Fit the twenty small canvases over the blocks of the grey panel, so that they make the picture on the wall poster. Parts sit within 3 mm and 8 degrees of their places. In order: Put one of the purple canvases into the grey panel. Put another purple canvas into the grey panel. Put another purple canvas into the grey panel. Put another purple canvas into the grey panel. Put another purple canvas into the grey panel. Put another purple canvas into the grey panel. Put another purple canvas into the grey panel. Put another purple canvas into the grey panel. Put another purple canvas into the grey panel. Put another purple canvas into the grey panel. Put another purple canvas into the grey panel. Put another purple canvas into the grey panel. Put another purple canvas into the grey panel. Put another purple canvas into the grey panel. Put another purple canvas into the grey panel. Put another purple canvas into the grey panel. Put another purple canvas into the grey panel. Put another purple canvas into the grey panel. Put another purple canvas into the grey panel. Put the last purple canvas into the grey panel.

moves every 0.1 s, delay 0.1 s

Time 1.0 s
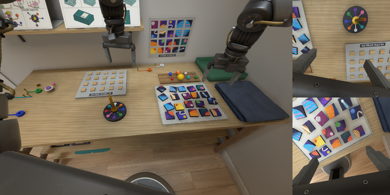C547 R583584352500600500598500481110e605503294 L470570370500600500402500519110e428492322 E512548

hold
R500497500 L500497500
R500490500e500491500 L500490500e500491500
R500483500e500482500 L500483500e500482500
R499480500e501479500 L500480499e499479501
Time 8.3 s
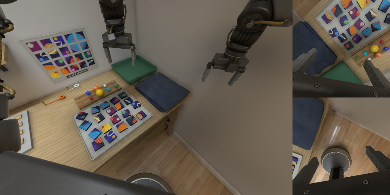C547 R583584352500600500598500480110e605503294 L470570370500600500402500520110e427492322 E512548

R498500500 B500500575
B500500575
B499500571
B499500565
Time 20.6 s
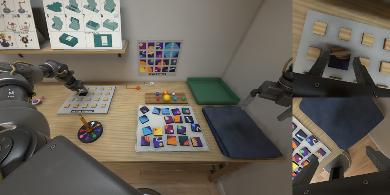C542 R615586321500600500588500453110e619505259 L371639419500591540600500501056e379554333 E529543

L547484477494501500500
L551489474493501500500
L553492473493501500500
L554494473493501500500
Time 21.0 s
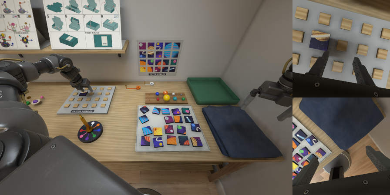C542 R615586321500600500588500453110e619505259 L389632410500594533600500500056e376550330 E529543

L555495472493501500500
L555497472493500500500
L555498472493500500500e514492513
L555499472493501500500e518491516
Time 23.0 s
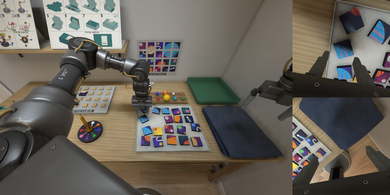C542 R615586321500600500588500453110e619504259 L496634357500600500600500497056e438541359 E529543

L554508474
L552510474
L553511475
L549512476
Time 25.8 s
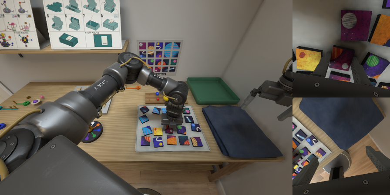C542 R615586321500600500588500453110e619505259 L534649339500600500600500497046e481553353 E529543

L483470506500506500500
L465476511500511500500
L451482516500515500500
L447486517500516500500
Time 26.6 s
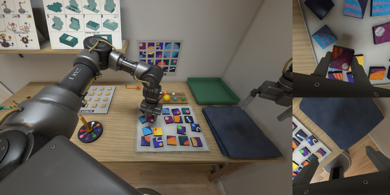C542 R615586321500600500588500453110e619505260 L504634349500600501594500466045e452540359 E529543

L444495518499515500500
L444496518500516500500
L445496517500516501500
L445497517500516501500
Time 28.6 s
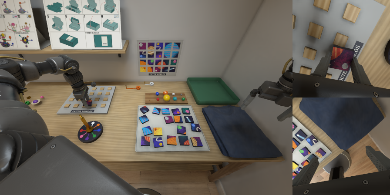C542 R615586321500600500588500453110e619505259 L394638383501600499513499401045e376548330 E529543

L480508507501510500500
hold
L500499500500501500500
hold
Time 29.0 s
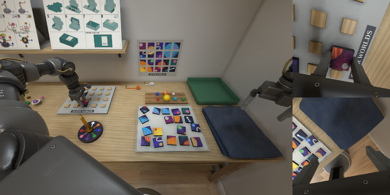C542 R615586321500600500588500453110e619505259 L387641386500600500502500400045e376549330 E529543

hold
L501503500
L501505500
L501507499
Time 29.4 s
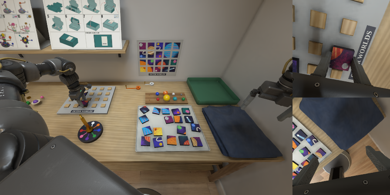C542 R615586321500600500588500453110e619505259 L387642386500600500501500400045e376549330 E529543

L501508500
L501509500
L500507500500500500512
L500504500
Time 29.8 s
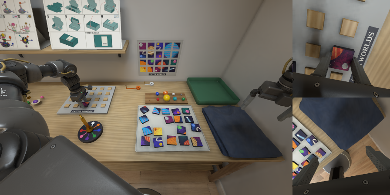C542 R615586321500600500588500453110e619505260 L387645386500600500501500400045e377550331 E529543

hold
hold
hold
hold
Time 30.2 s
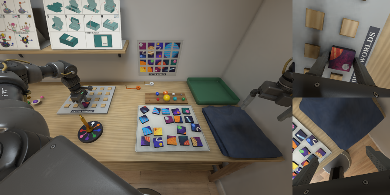C542 R615586321500600500588500453110e619505259 L387646386500600500501500400057e377550331 E529543

hold
L500487500
L503474500500501500500
L520471501500506497500
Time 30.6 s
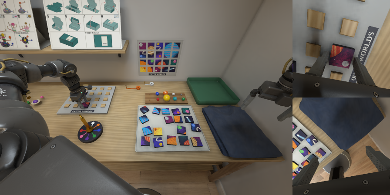C542 R615586321500600500588500453110e619505259 L387643386500600500501500400057e377550331 E529543

L539477500500512494500
L553483497499516493500
L558487492499516493500
L561490487498516492500
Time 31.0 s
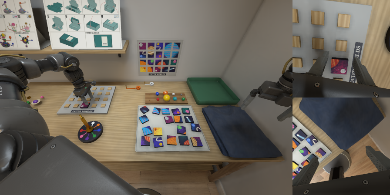C542 R615586321500600500588500453110e619505260 L403634386507600499485500401057e377547331 E529543

L559493482497516492500
L559494480497516492500
L558496478497516492500
L558498476497516492500
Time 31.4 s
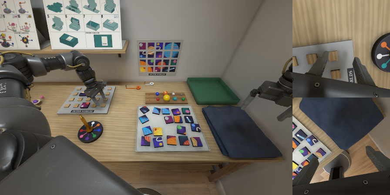C542 R615586321500600500588500453110e619505260 L423631380515599494466500406057e381546335 E529543

L557499475496516493500
L556499474496516493500
L557500472495516493500e525496518
L556501471495516493500
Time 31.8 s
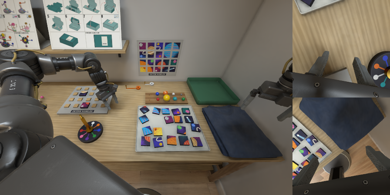C542 R615586321500600500588500453110e619505260 L446630370522596486446500416057e388545340 E529543

L554502470494516493500
L553503470494516493500
L553504469494516494500
L552504468494516495500e540504519
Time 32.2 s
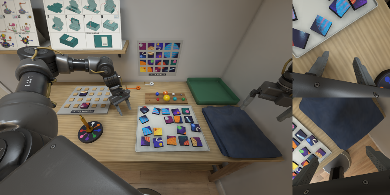C542 R615587321500600500588500453110e619505260 L470632357526592472427500431057e399545348 E529543

L551505466494516495500e542502518
L550506465493515495500
L549507464493516495500
L547508463493516496500
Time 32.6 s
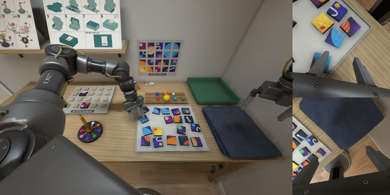C542 R615586321500600500588500453110e619505260 L490633344524587458414499449057e416546355 E529543

L545509462493516496500
L542511460493515497500
L539513459492515497500
L531513462492516498500
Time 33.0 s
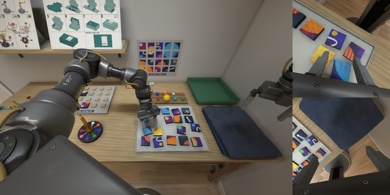C542 R615586321500600500588500453110e619505259 L506637331519583447406500467057e436552359 E529543

L522512468493515498500
L511507481496510499500
L504503492498504499500
hold
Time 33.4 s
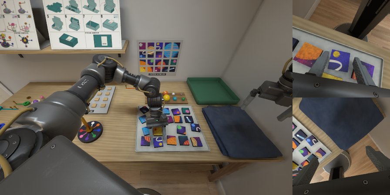C542 R615586321500600500588500453110e619505259 L516641318509577437401500486057e452557359 E529543

hold
L500500501
L500503501
L500509501
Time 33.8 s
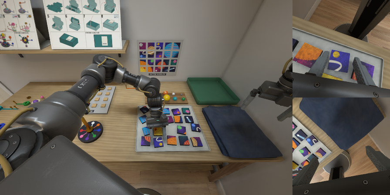C542 R615586321500600500588500453110e619505259 L516642318509576436401500486057e453558359 E529543

L500513501500499500500
L500513501
L500511501
L500508500
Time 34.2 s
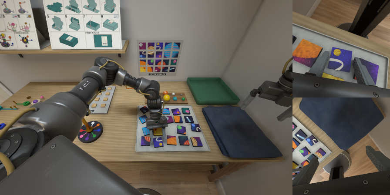C542 R615586321500600500588500453110e619505259 L516646318510576436401500485057e453560359 E529543

L500505500
hold
hold
L500500500500500500486
hold
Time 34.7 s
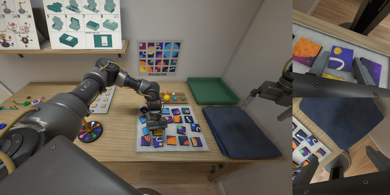C542 R615586321500600500588500453110e619505260 L516648319510576436401500485057e454562359 E529543

hold
hold
hold
hold
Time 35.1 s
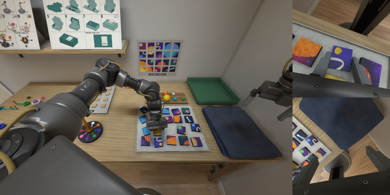C542 R615586321500600500588500453110e619505260 L516648319510576436401500485046e454562359 E529543

hold
L499486499500500500497
L498474501500499500500
L494472510500492500500
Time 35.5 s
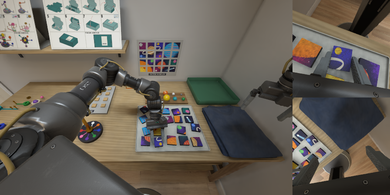C542 R615586321500600500588500453110e619505259 L516645318510576436401500485045e453561359 E529543

L487480520500485500500
L481486530500480500500
L477488534500479500500e448494497
L476490535500479500500e450493495
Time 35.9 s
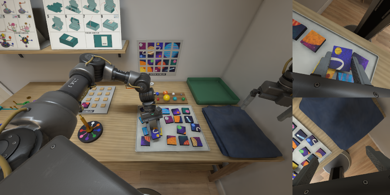C542 R615586321500600500588500453110e619505260 L512638325520577439405500469045e440557360 E529543

L477491534500479500500
L477493533500479500500
L476494534500479500500
L474495535500480500500
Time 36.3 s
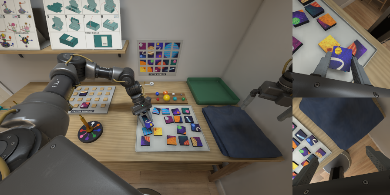C542 R615586321500600500588500453110e619505260 L501634341539577449420500440045e421555357 E529543

L474495536500480500500
L475496535500480500500
L475497534500479500500
L474497534500479500500
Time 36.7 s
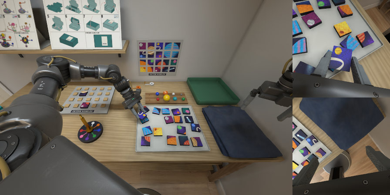C542 R615586321500600500588500453110e619505259 L492632353550577460437500422045e406555351 E529543

L473497535500479500500
L472497535500480500500
L472498535500480500500
L472498535501479500500
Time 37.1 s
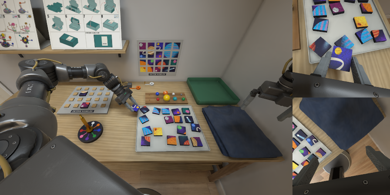C542 R615586321500600500588500453110e619505259 L480631369560576477465500406045e394556345 E529543

L471498534500479500500
L470499534500479500500
L470499534500479500500
L470500533501480501500
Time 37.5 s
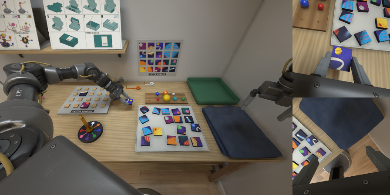C542 R615586321500600500588500453110e619505260 L468630382565576495493500400045e386556339 E529543

L470499534501480500500
L469499534500479500500e490497491
L468500532500479500500
L468500532500479500500
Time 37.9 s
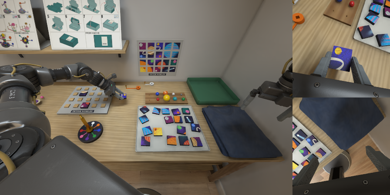C542 R615587321500600500588500453110e619505259 L456631396563577514522499402045e381557335 E529543

L467502531500479500500
L466501532500479500500
L465502531501479501500
L465502530501480501500
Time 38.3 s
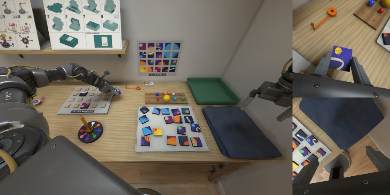C542 R615587321500600500588500453110e619505260 L444631407558576529545499411045e378557332 E529543

L465502529501480500500
L464502528500479500500
L463503528500479500500
L463504526500479500500
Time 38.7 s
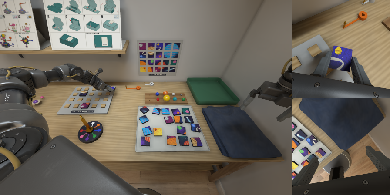C542 R615587321500600500588500453110e619505260 L428632420545577546571500430045e377558331 E529543

L461505525500479501500
L461505523500479501500
L461505521501480500500
L459507519501480500500
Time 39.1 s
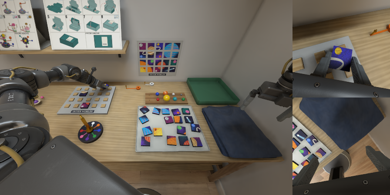C542 R615587321500600500588500453110e619505260 L414634429532577555586500450045e379559332 E529543

L457507517500479500500
L458508513500479501500
L461508509500479501500e504501504
L466509504500479501500
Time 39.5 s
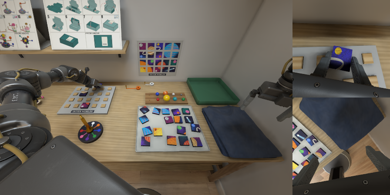C542 R615587321500600500588500453110e620505259 L397637435516577562597500476045e380561334 E529543

L473506502501481500500
L483504499500488500500
L493501499500495500500
L499500500
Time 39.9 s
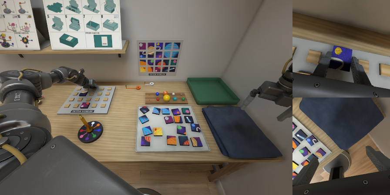C542 R615587321500600500588500453110e619505259 L386639437500577564600500500045e381562334 E529543

hold
hold
L501501498
L502502496500499500500
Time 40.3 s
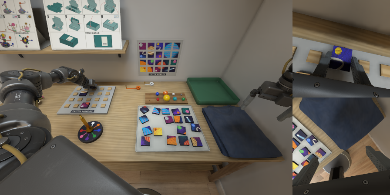C542 R615587321500600500588500453110e619505259 L386640437499577564600500501045e381562334 E529543

L501504497
L500506499
L500507500
L500508500
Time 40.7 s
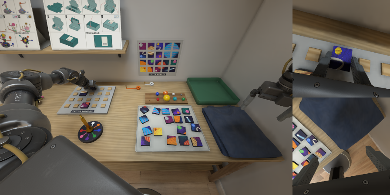C542 R615587321500600500588500453110e619505260 L386642436499577564600500502045e381562334 E529543

L500507500
L500507499500500500511
L501504499
hold
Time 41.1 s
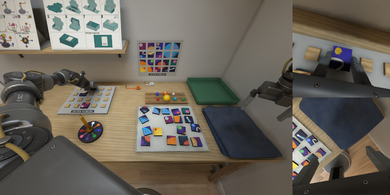C542 R615587321500600500588500453110e619505260 L386644436499576565600500502045e381563335 E529543

hold
hold
hold
hold
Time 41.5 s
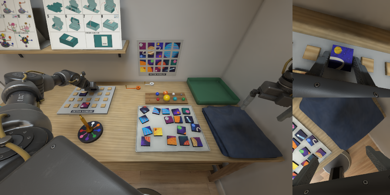C542 R615587321500600500588500453110e619505259 L386645435499577564600500502056e382564334 E529543

hold
L500487500
L502474499500500500504
L515470490499500500500
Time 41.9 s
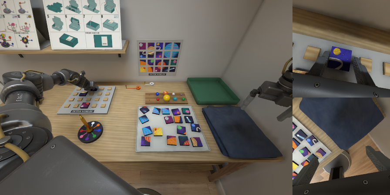C542 R615587321500600500588500453110e619505259 L387643436499577564600500502056e381563334 E529543

L532477479498499500500
L544484472498499500500
L548488471498499500500
L549492471497499500500
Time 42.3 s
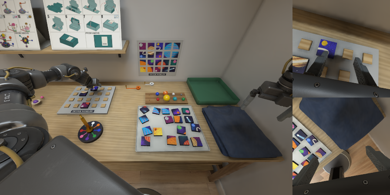C542 R615587321500600500588500453110e619505260 L397633429498578563600500503060e377558331 E529543

L552494471497499500500
L552496471497499500500
L553496471497499500500e515497515
L552498471497498500500e521496519
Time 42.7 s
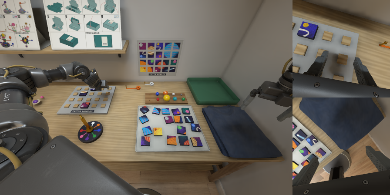C542 R615587321500600500588500453110e619505260 L419630416497580560600500505060e378557332 E529543

L554498471497498500500e526497523
L553499472497498500500e530499525
L554500473497499499500e534498526
L554501473497499499500e540497527
